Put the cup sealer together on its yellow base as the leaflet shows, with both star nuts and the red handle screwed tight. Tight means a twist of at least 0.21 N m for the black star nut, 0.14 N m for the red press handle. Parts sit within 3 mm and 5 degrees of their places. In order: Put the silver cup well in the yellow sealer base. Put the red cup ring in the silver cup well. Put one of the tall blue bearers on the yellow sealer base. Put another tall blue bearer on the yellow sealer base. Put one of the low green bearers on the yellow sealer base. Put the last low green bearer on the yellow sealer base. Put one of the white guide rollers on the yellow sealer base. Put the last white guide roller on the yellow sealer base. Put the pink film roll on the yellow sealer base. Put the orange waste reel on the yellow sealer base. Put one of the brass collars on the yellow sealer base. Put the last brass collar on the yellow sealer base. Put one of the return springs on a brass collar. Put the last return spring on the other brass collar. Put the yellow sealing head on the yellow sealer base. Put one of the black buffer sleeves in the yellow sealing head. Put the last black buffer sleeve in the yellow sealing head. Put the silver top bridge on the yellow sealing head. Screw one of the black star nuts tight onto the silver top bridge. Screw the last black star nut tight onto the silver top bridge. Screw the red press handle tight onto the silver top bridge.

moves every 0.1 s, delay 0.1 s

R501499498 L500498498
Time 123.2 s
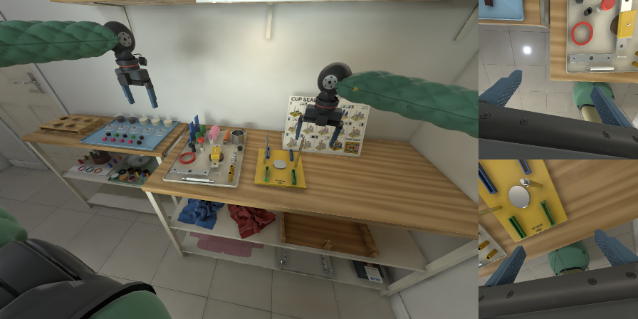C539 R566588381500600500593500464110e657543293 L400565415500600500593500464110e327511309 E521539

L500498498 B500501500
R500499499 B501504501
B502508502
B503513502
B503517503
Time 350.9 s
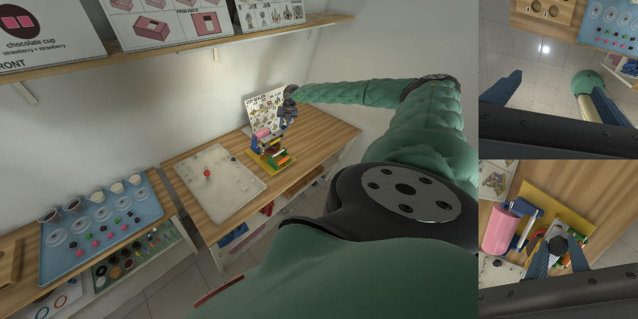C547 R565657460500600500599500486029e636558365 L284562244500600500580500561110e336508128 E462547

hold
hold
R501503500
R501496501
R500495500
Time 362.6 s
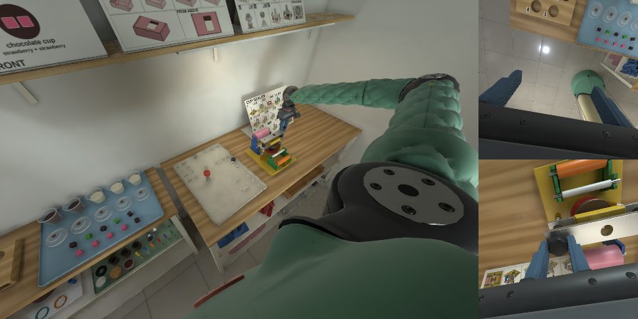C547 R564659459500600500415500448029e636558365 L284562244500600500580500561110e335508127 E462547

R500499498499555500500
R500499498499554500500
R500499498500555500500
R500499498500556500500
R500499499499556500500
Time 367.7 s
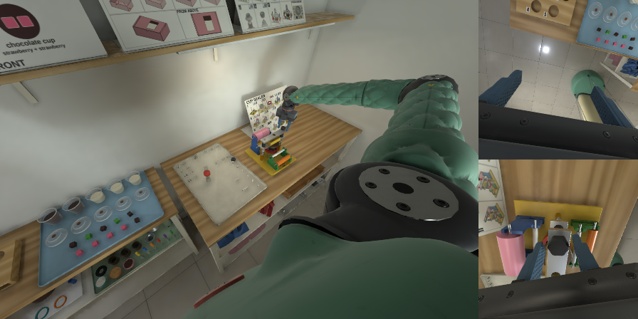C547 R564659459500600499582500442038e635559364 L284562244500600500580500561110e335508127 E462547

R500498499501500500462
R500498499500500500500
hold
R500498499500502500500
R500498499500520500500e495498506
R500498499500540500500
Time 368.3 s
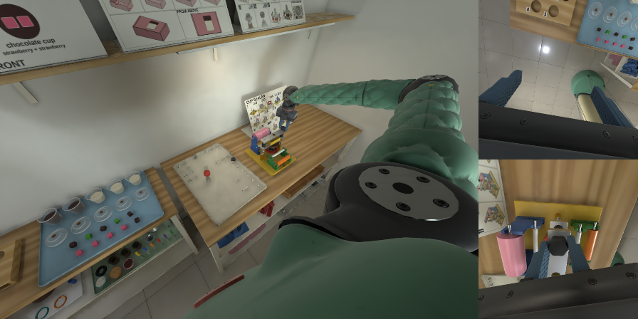C547 R564659459500600499575500434029e635558365 L284562244500600500580500561110e335508127 E462547

R500498499500551499500
R500498499500553499500
R500498499500554500500
R500498499500554500500
R500498499500553499500
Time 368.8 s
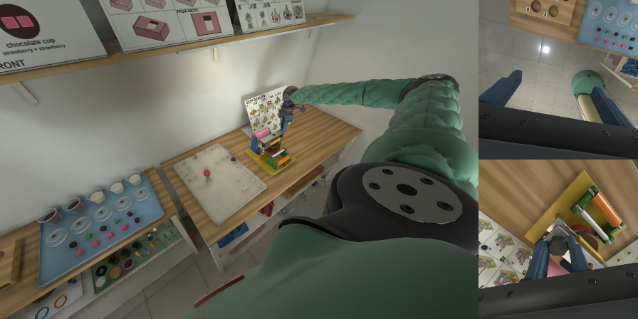C547 R564659459500600500499500400029e635558365 L284562244500600500580500561110e335508127 E462547

R500498499500554499500
R499498499500553500500
R500498499500554500500
R500498499500554500500e495499506
R500498499500554500500
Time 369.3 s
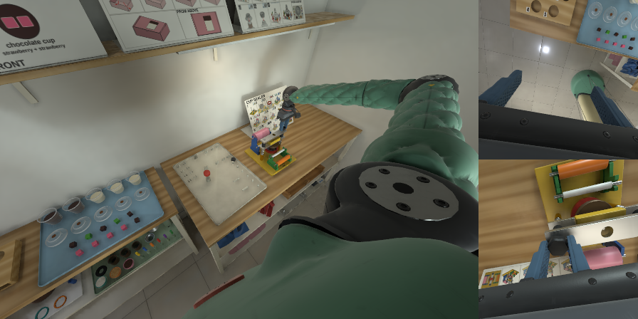C547 R564659459500600500411500454029e635558365 L284562244500600500580500561110e335508127 E462547

R499498499500554500500
R500498499500554500500
R500499499500553500500
R500499499500554500500
R500499499500554500500
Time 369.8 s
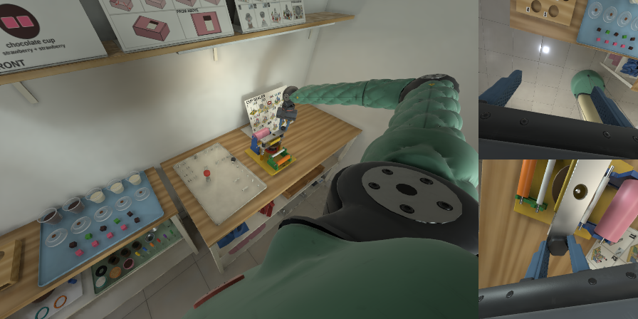C547 R564659459500600500408500539029e635558365 L284562244500600500580500561110e335508127 E462547

R500499499500554500500
R500499499499553500500
R500499499499553500500e494499507
R500499499500553500500
R500499499500554499500
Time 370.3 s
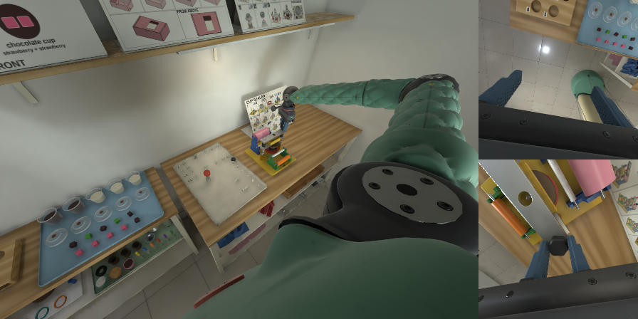C547 R564659460500600500482500598029e635558365 L284562244500600500580500561110e335508128 E462547

R500499499499554499500
R500499499499551500500
R500499499500534500500
R500499499500514500500
hold
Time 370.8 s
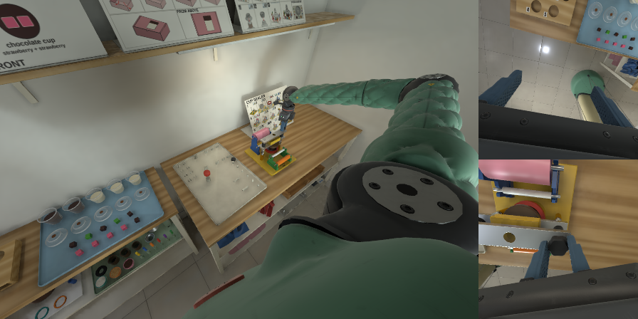C547 R564659459500600500557500582029e635558365 L284562244500600500580500561110e335508128 E462547

hold
R500498499500500500515
hold
hold
hold
R500498498500490500500
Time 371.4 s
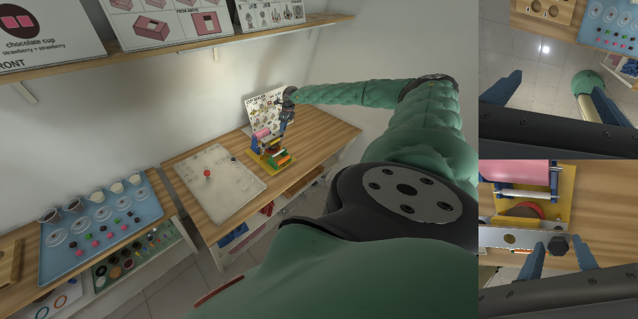C547 R564659459500600500558500582044e635558365 L284562244500600500580500561110e335508127 E462547

R500498498500469500500
R500498499500452501500
R500499499500445501500
R500499499500445500500
R500498499500445500500e496499504
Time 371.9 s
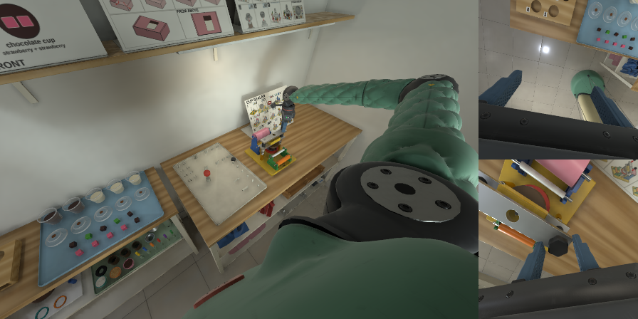C547 R564659459500600499491501600044e635559365 L284562244500600500580500561110e335508127 E462547

R500498499500446500500
R500497499501445500500
R500499498500445500500
R501498498500446501500
R500498499500445501500
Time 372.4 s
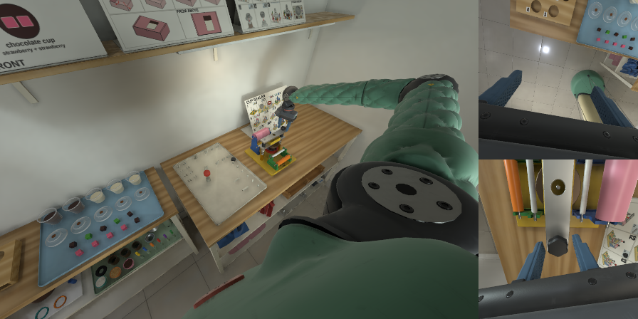C547 R564659459500600499416501555044e635558365 L284562244500600500580500561110e336508127 E462547

R500498499500445500500
R500498499500444500500e495500505
R500498498500444501500
R500498499500445501500
R500499498501446500500
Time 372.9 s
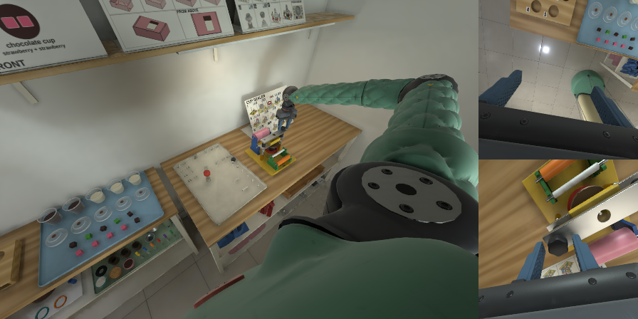C547 R564659459500600499409500458044e635558365 L284562244500600500580500561110e335508127 E462547

R500498499501445500500
R501498499500445501500
R500498499500445501500e495499506
R500498499500446500500
R500497499500445500500
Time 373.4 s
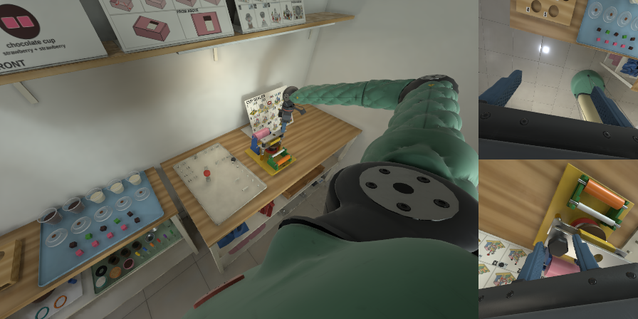C547 R564659459500600500497500400044e635558365 L284562244500600500580500561110e335508127 E462547

R501499498500445500500
R500499499500446501500
R500498499500446500500
R500498499500446500500
R500498499500445500500
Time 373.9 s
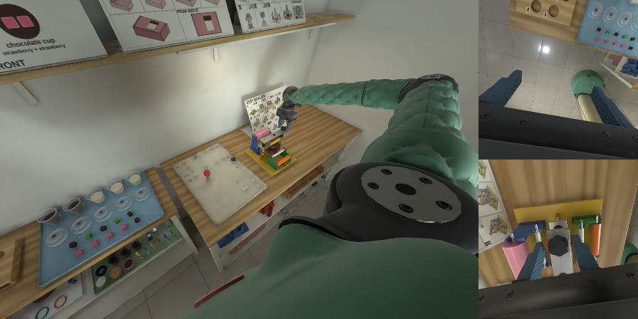C547 R564659459500600499576500435044e635558365 L284562244500600500580500561110e335508127 E462547

R500498499500454500500
R500498498500476500500
hold
hold
hold
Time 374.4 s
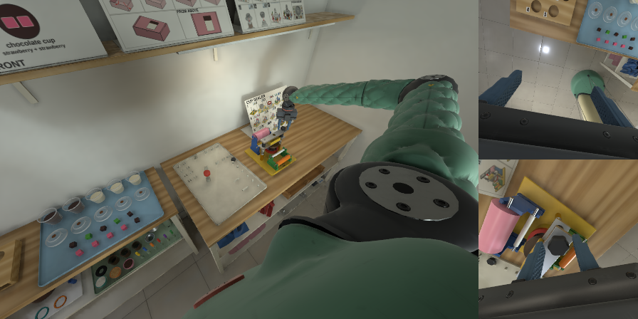C547 R564659459500600499600500492044e635559365 L284562244500600500580500561110e335508127 E462547

R500498499500500500460
R500498499500500500460
R500498499500500500460
R500498499500500500468
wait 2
R500498499501510500500
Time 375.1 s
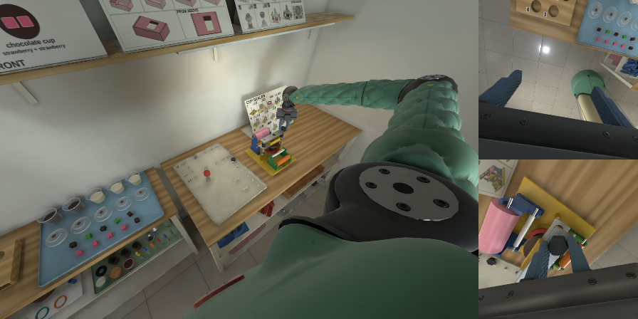C547 R564659459500600499600500492029e635559365 L284562244500600500580500561110e335508127 E462547

R500499499501530500500e496498505
R500499499500546500500
R500499499500552500500
R500499499500553500500
R500499499500554500500
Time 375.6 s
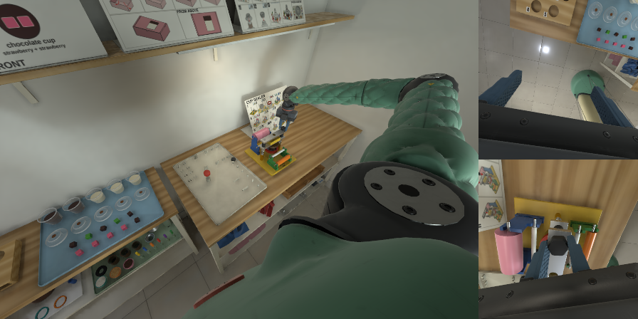C547 R564659459500600499572500431029e635558365 L284562244500600500580500561110e335508128 E462547

R500499499500553499500
R500499499500553499500
R500499499500552499500
R500499499500554499500
R500499499500554500500
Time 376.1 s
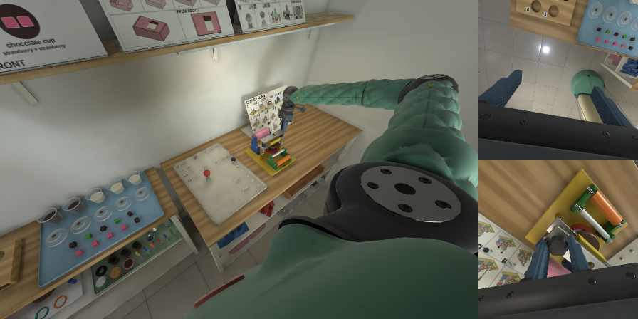C547 R564659459500600499484499401029e635559365 L284562244500600500580500561110e335508128 E462547

R500499499500553500500e495499506
R500499499500553499500
R500499499500554500500
R500499499500554500500
R500499499500553500500
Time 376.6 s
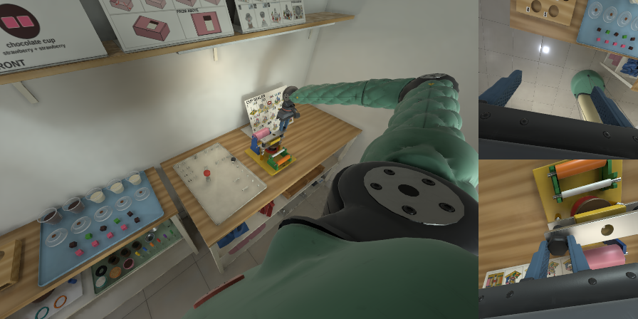C547 R564659460500600500414500449029e635558365 L284562244500600500580500561110e335508128 E462547

R500499499500552500500
R500499499500553500500
R500499499500553500500
R500499499500552500500
R500499499499553500500e494499507
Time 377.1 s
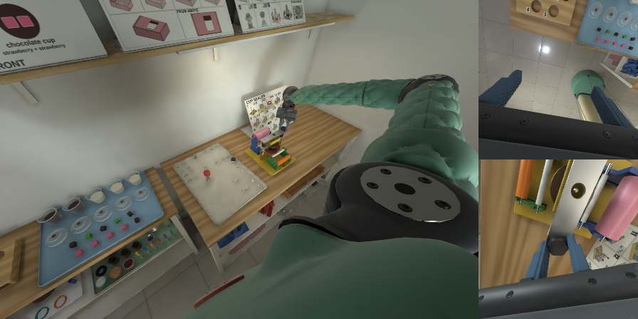C547 R564659460500600500409500543029e636559365 L284562244500600500580500561110e335508128 E462547

R500499499499553500500
R499499499500554499500
R500499499500554499500
R500499499499544500500
R500499499499524500500
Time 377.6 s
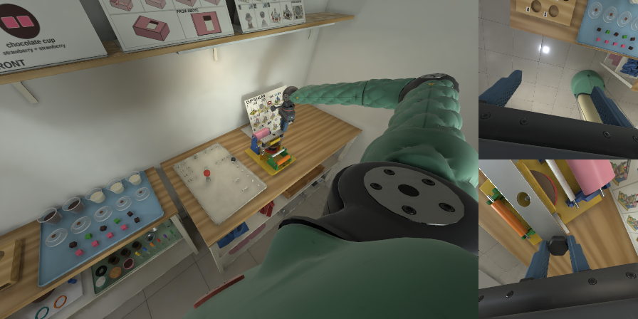C547 R564659460500600500484500599029e635558365 L284562244500600500580500561110e335508128 E462547

hold
hold
R499499499500501500512
hold
hold
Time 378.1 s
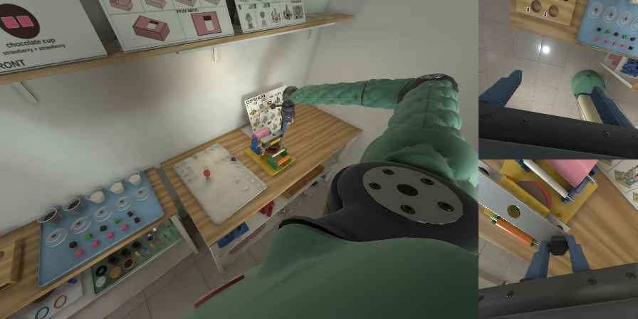C547 R564659459500600499504501600029e635558365 L284562244500600500580500561110e335508128 E462547

hold
R501496498
R500485498
R497472498500498500500
R483471499500493500500
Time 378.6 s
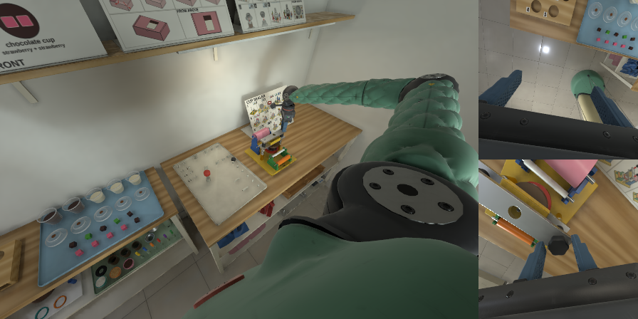C547 R564657459500600499504501600041e636558364 L284562244500600500580500561110e336508127 E462547

R466478500500489500500
R454495499500486500500
R449508497500484500500e470504526
R449517493500482500500
R449516491501481500500
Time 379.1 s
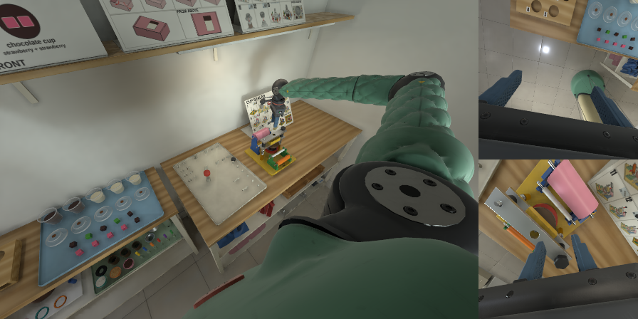C547 R547651459500600499484501599041e629558371 L284562244500600500580500561110e335508128 E462547

R452517487501482500500
R452516485500481501500
R453517484500481501500
R452518484500481501500
R453518484500482500500
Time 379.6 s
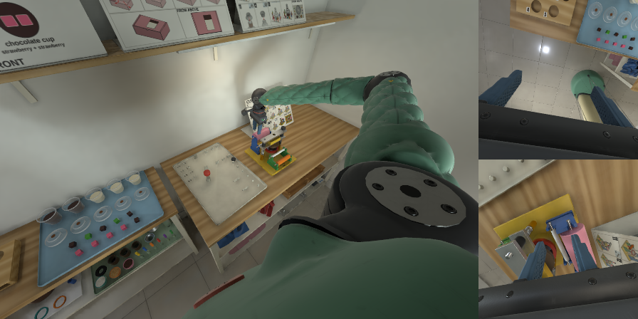C547 R518662452500600500449500586041e612563382 L284561244500600500580500561110e336508127 E462547

R455518483500482500500e465509518
R457517481501482500500e465509517
R459518478501481501500e467510515
R466524476500483501500
R471532475500485501500
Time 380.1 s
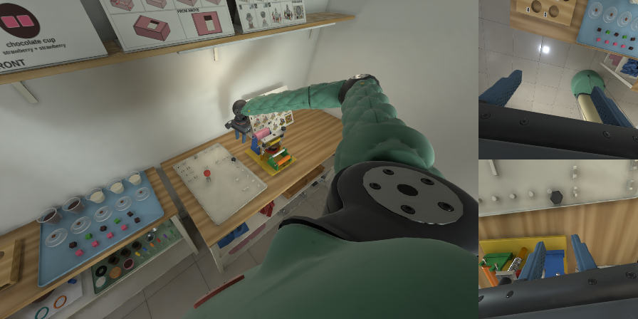C547 R497671444500600500425500566041e601567388 L284562243500600500580500561110e336509127 E462547

R482540482500490500500
R490544490500494500500
R496539496
R500530498e482514504
R501515499
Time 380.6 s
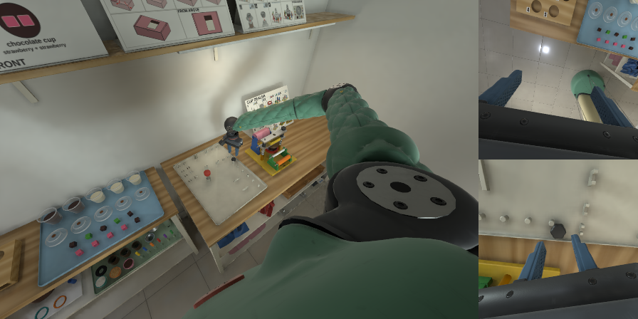C547 R487692436500600500415501553041e590576391 L284562243500600500580500561110e336509127 E462547

hold
R501499499
hold
R501499500
hold
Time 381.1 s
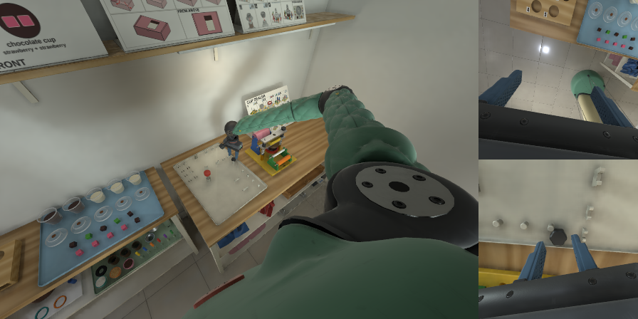C547 R487696436500600500415500553041e588578392 L284562243500600500580500561110e336509127 E462547

hold
R502500501
hold
hold
hold
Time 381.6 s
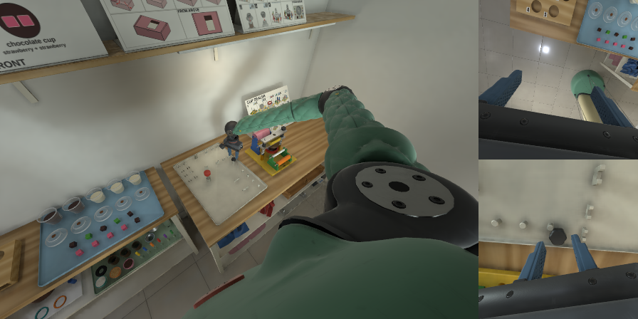C547 R488697436500600500415500553041e588578392 L284562243500600500580500561110e336509127 E462547

R502509500
R502519500
R501522500
R500516500
R501508500
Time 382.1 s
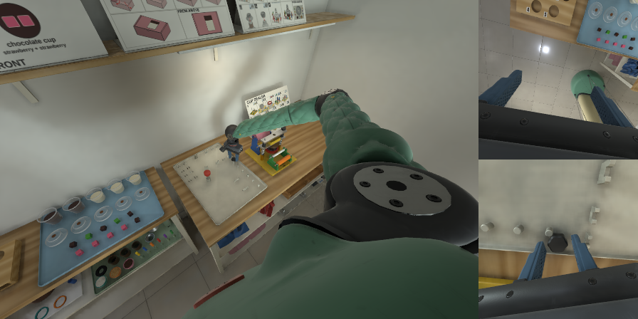C547 R488704436500600500415500553041e586581392 L284562244500600500580500561110e336509127 E462547

R502501500
hold
hold
hold
hold
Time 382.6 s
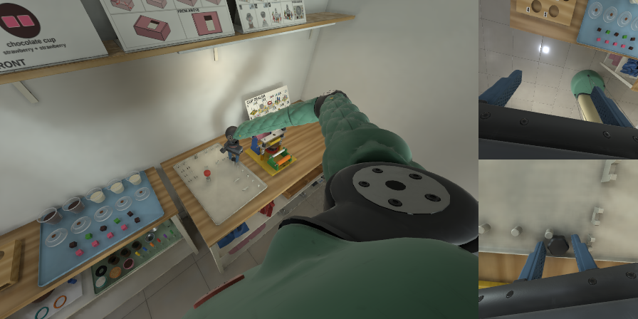C547 R488705436500600500415500553041e586582392 L284562243500600500580500561110e336509127 E462547

R500499500500500500460
hold
hold
hold
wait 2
R501491500500499500500
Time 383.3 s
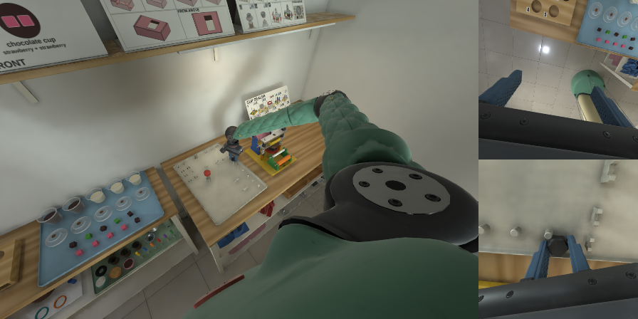C547 R488705436500600500415500553029e585582392 L284562243500600500580500561110e336509127 E462547

R502478502500498500500
R502467511500491500500
R502462524500480500500e495485505
R505463528500472500500
R512463525500468500500
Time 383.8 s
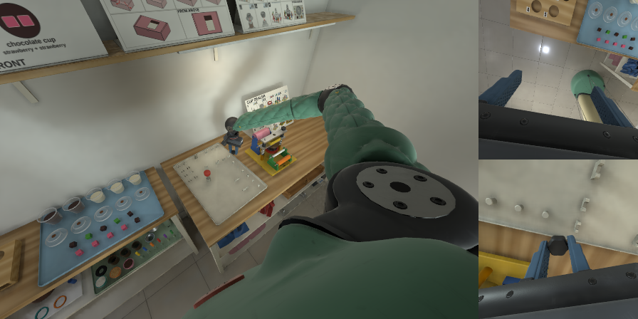C547 R488689445500600500404500529029e588575392 L284562243500600500580500561110e336509127 E462547

R520465517500466500500
R526465510500466500500
R530466504500466500500
R532466501500466500500
R534465498500466500500e525484490
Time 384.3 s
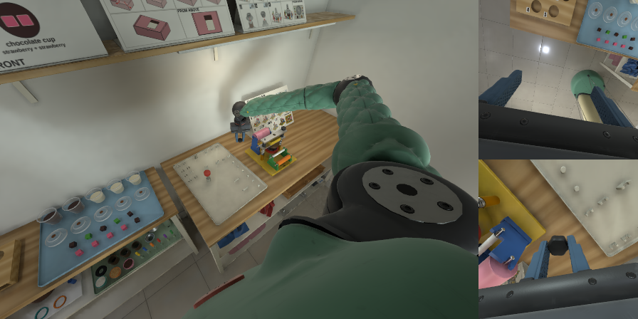C547 R500673450500600501404500473029e598568389 L284562243500600500580500561110e336509126 E462547

R536465495499466500500
R539466490499466500500
R542468485499468500500
R545471479500470500500
R544476474500474500500
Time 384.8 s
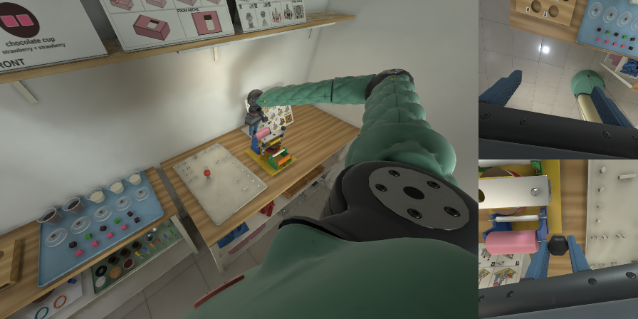C547 R520656445500600500436500423029e618560379 L284562244500600500580500561110e336509127 E462547

R539488474500479500500
R526503482499486500500
R515510490499492499500
R505506496
R500501499500499500500
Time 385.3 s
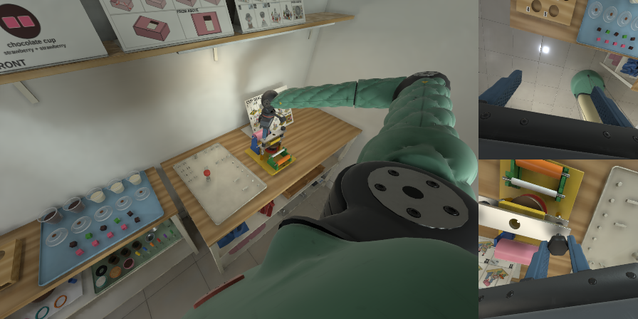C547 R534654436500600500460500408029e632558368 L284562244500600500580500561110e335508128 E462547

hold
hold
R501500498
R500504498
R499509498
